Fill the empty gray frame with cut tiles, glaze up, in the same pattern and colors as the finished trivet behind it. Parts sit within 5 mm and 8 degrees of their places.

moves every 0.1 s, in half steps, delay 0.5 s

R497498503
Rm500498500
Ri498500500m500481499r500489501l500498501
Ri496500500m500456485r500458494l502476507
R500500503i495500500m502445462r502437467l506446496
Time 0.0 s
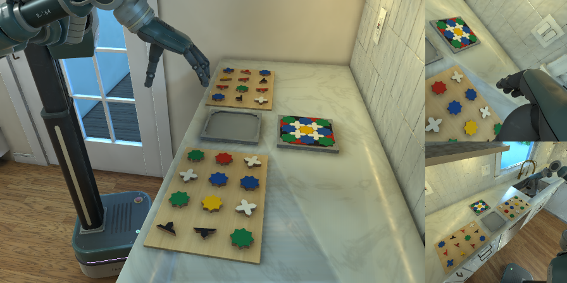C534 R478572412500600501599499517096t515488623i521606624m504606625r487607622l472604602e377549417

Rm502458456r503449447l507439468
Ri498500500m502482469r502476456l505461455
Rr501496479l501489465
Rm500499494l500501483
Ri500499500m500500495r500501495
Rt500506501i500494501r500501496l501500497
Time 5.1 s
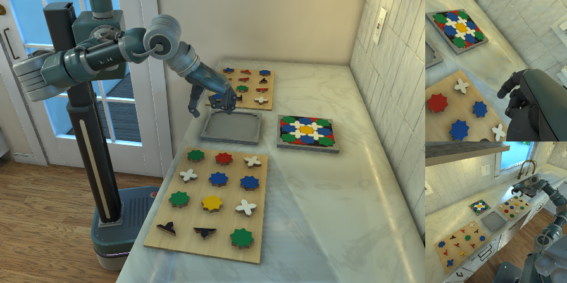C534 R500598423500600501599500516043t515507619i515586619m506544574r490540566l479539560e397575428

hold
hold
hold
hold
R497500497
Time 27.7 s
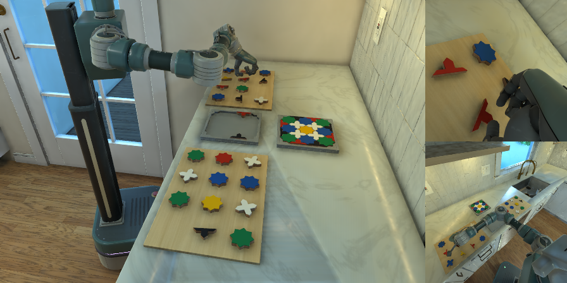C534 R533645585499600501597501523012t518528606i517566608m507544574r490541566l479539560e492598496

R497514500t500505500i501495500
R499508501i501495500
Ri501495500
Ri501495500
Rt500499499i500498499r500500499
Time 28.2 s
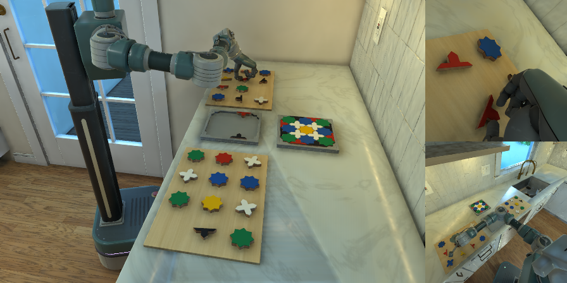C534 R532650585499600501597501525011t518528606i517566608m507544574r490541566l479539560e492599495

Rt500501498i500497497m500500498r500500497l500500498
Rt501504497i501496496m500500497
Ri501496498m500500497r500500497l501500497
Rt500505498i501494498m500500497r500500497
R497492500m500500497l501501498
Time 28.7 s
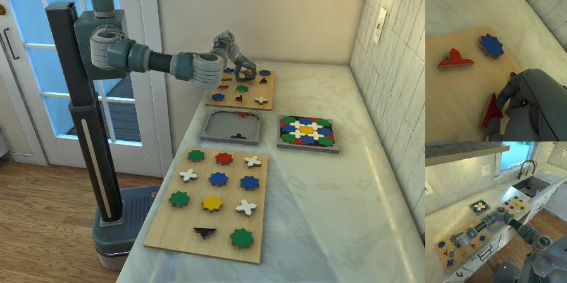C534 R532651585499600501597501525004t518532607i519560609m507544574r490541566l479539560e491600495

R496480499500498500500m500500497r500500497l500500498
R491460483500492500500t500505498i501493497m500500497l500500498
R483448465499486499500m500500497r500501497l500500498
R476450446499480499500
R473462435500476500500m500500497r500501497l500501498
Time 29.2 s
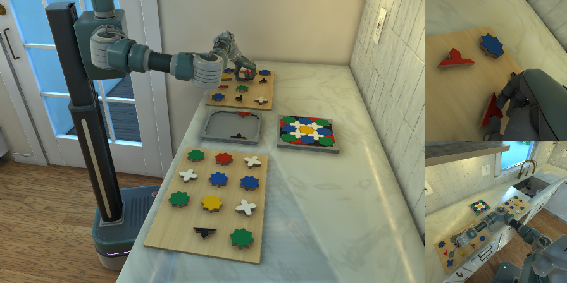C534 R532651585499600501597501525004t518533606i518560608m507544570r490541562l479540556e492600495

R468476422500470500500e464486405
R462488411499466501500e451492393
R459494406499462501500m500501499r500501499l500501499e440496391
R459498406499462501500e431494394
R460500407500464500500
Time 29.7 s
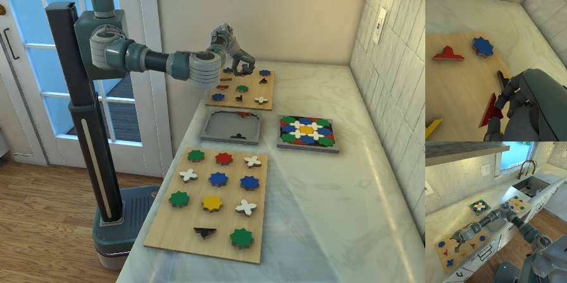C534 R529641576500600501593500536004t518533606i518560608m507544565r490541559l479540553e490596487

R462500408500464500500
R462500408499462501500
R460500407499462501500
R460502407499462501500
R462502406500462500500
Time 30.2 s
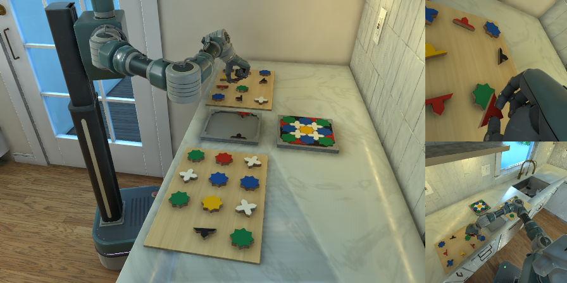C534 R519638552500600500577500563004t518533606i518560608m507545563r490542557l478542551e476593460

R462506406500462500500
R462510408499464501500
R465516419499466501500
R471520433500472500500
R478524450500478500500
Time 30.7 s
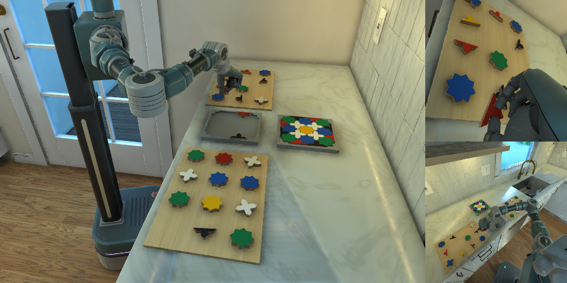C534 R509638527500600501552500585004t518533606i518560608m507545563r490542557l478542551e454592439

R483524465499484501500
R491520483
R496514496
R499506501
hold
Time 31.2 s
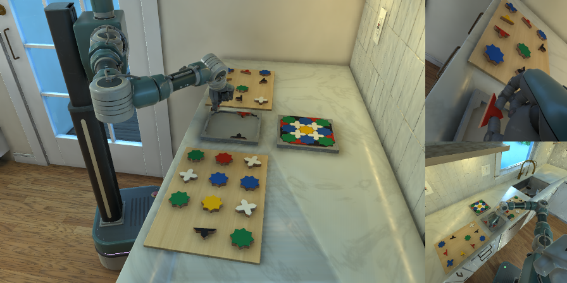C534 R501642505500600501526499596004t518533606i518560608m507545563r490542557l478542551e434591430

hold
R497504500500496500500
R497510500500494500500
R497514503
R497514503
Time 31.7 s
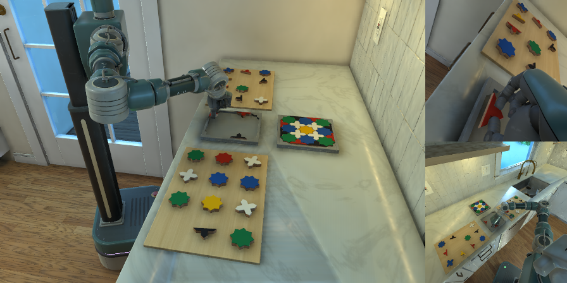C534 R500646502500600500521500598004t518533606i518560608m507545563r490542557l478542551e432591430

R497512503
R499510501t500503498i501495497r500501499
R499506501t500501499i500498499r500500499
Rt500499500i500501500r500499500
R496500502t500498500r500500501
Rt500497501i500502500
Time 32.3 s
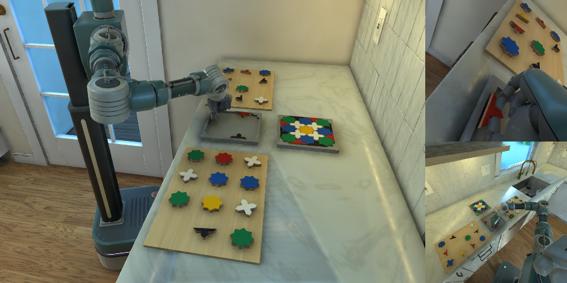C534 R500649501499600500519500598004t518533606i518560608m507545563r490542557l478542551e432591430

Rt500497501i500503500
Rt500498500
Rt500500499m500499504r500499502l501498502
Rm500498507l501498503
Rm500498508r500498506l500498506
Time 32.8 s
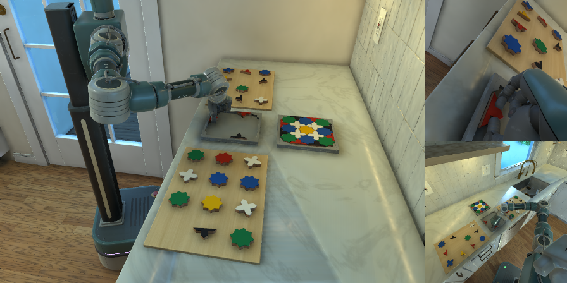C534 R500651501499600501519500598006t518532606i518561608m507545563r490542556l478542551e433592430

Rm500500506l500499505
Rt500500501m500501504r500500504
Rr500500502
Rm500500502r500500502l501500502
R497488503
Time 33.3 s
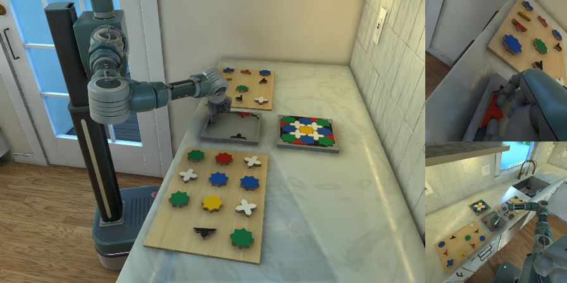C534 R499651501499600500519500598009t518530606i518564608m507544567r490542558l479540553e432592430

R500476506t499499500i499501500r500500502
R509462519500502497500
R521452536500504497500
R534456552500506500500
R543468566500508500500e566500525
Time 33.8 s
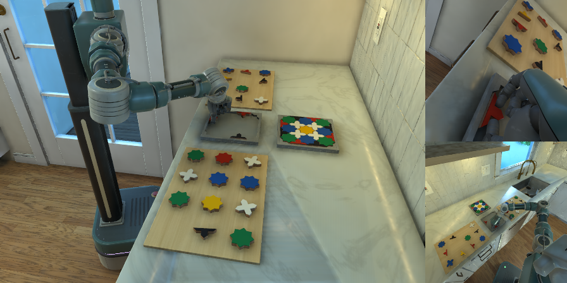C534 R499651501499600500519500598009t518530607i518564608m507543574r490540565l479539559e432591430

R550482578500510500500
R558488588499512499500
R560494595500514500500
R560496595501514499500
R561498593501512499500
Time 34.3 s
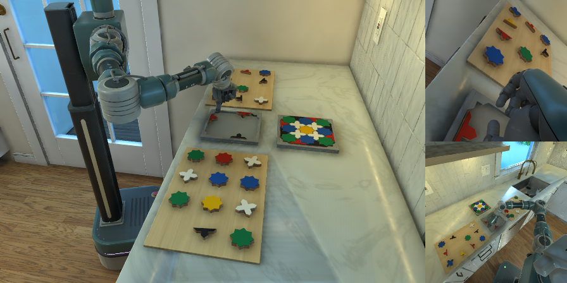C534 R505641510500600501522499598010t517529607i517565608m507543574r490540566l479539560e439592432

R561498593499512499500
R561498593499514499500e571496576
R560500595500514497500e564492578
R561500593501512499500
R561500593501512499500
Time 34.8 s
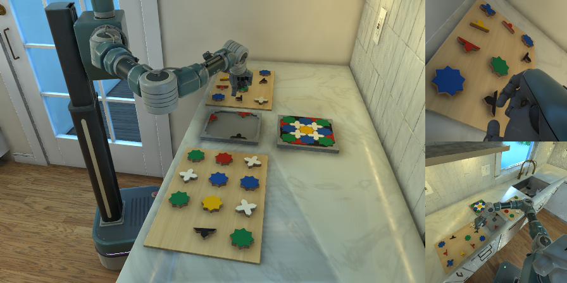C534 R521639533499600501533499595010t517529607i517565608m507543574r490540566l479539560e461593445

R561500593500512497500
R558506591500512497500
R553510581501512499500
R544516567501510499500
R532518551500506497500
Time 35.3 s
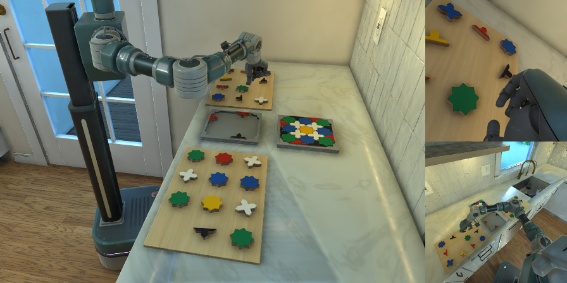C534 R538639557499600500543500590010t517529607i517565608m507543574r490540566l479539560e480593466

R521520536500504497500
R511518518
R502514507500502500500
hold
hold
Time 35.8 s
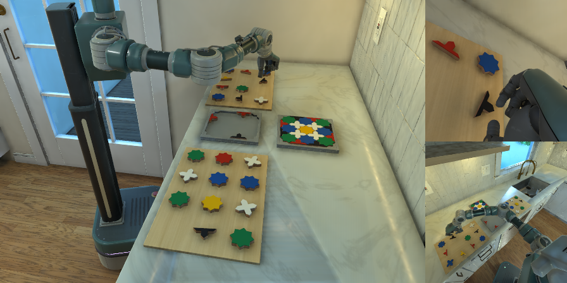C534 R552642578499600501551500586010t517529607i517565608m507543574r490541566l479539560e491594489

hold
R499510501501500499500
R497522500
R497526500
R496520502t500503500i500496500
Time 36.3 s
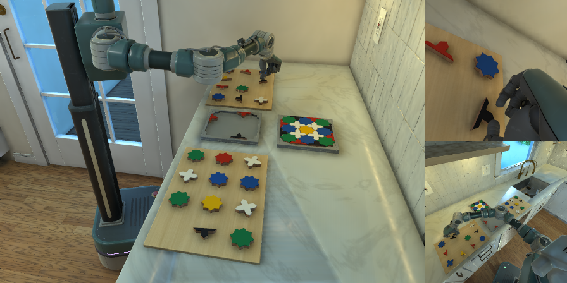C534 R555645582500600500553500585010t517529607i517565608m507543574r490541566l479539560e492596496

R497514503t501505500i501494500
R497508503
Rt500503500i501495500
Rt500499499i500498499
R497502500t500502498i500496497m500500498r500500498l500500498
Rt501504497i501494496m500500497r500500497l500500497
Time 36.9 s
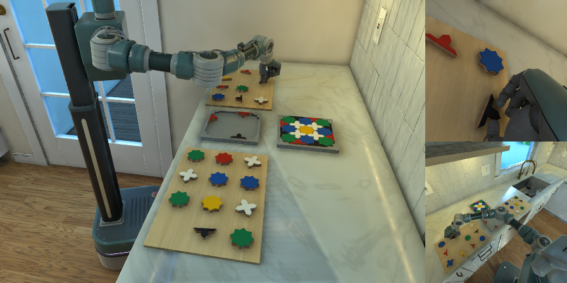C534 R555650582500600501553499585009t517529607i517564608m507543574r490540566l479539560e492598495

Ri501495497m500500497l501500497
Rt500506498i501493497m500500497r500500497l501500497
Rm500500497r500500497
Rm500500497l500500498
R497496503m500500497r499500497l500500498
R497488503
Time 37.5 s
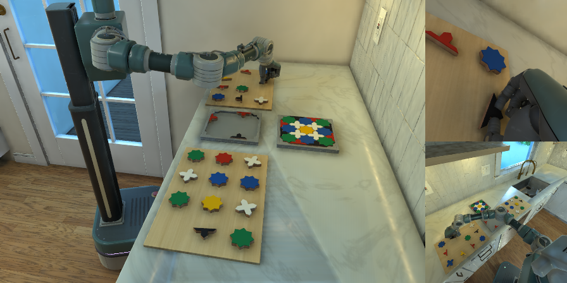C534 R555651582500600501553499585004t518532606i518559608m507543572r490540564l479539558e492599495

R493472493500504500500m500500497r500501497l500501498
R482454478500510500500
R474448460500518500500m500500497r500501498l500501498
R466456448500524500500
R460470437500530500500e478472429
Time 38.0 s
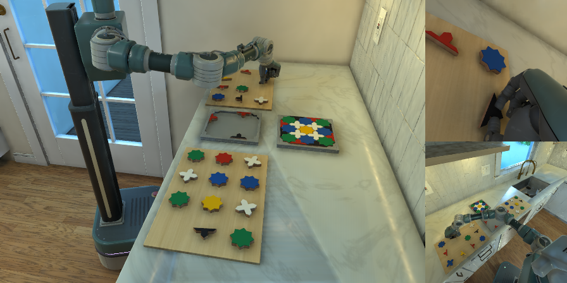C534 R555651582500600501553499585004t518533606i518559608m507543568r490540560l479539554e492599495

R453482427500536500500m500501499r500501499l500501499e471474419
R448490420500538500500
R445496418499540501500
R447498419499540501500
R450500419499540501500
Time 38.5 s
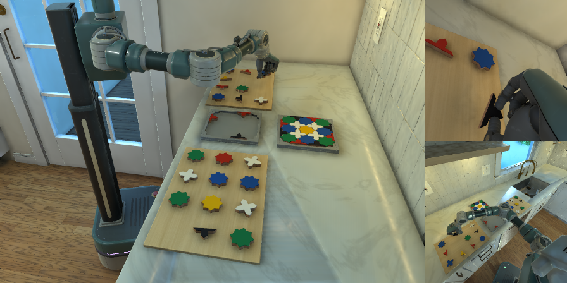C534 R550641574500600501563499578004t518533606i518559608m507543564r490541557l479540552e490594485

R450500419499538501500
R448500417499538501500
R447500419499540501500e449496443
R448502420500540500500e447492446
R450504419499538501500e445496450
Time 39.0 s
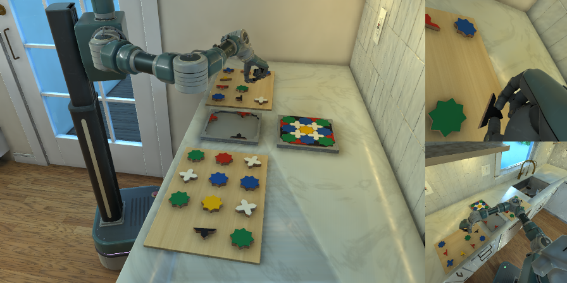C534 R537639553500600501585499552004t518533606i518559608m507544563r490542556l478541551e480589464

R448508417499538501500
R451512423499536501500
R457518437499532501500
R467522451499526501500
R476524464499518501500
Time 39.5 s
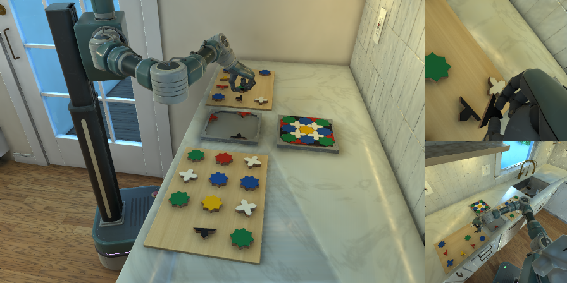C534 R524639531500600501598499519004t518533606i518559608m507544563r490542556l478541551e466589449

R483522477500512500500
R492516490
R496508499
hold
R497500503
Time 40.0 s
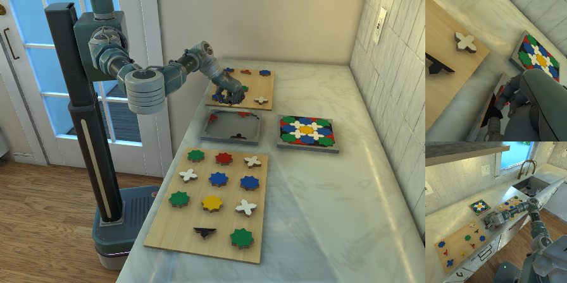C534 R513643513500600501599500489004t518533606i518559608m507544563r490542556l478541551e453590439

hold
hold
R499504501499502501500
R499508501
R499514501500502500500
